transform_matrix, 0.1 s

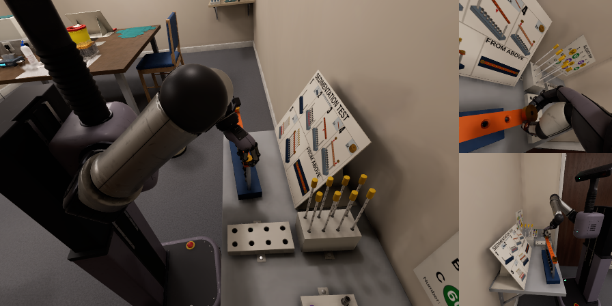R 383 5 971, -1 0 -100, 62 -78 -1, 23, tips 11 22 104, 20 59 105, 6 57 105, -8 35 48. Base. Camera 310 -466 1437, 4 74 -67, 99 -14 -9
matrix: 0.782 0.623 -0.012 0.383 0.623 -0.782 0.004 0.005 -0.007 -0.011 -1.000 0.971; gripper: 0.023; thumb: 0.011 0.022 0.104; index: 0.020 0.059 0.105; middle: 0.006 0.057 0.105; ring: -0.008 0.035 0.048
base: 0.000 0.000 0.000

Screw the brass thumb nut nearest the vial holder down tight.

matrix: 0.953 0.303 -0.006 0.383 0.303 -0.953 0.001 0.005 -0.005 -0.002 -1.000 0.971; gripper: 0.009; thumb: 0.012 0.023 0.104; ring: -0.008 0.034 0.050
